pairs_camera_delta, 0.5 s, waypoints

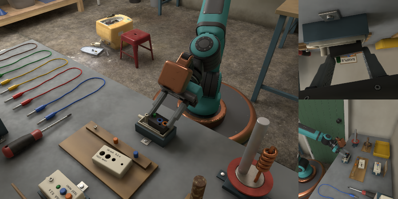R 32 48 620, -57 80 -18, 77 45 -44, 51. Camera 497, -1 -77 -64

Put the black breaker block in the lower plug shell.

position x=-1 y=+7 z=+3 rotation rx=+1.1 ry=+2.7 rz=-3.1 grip=-6
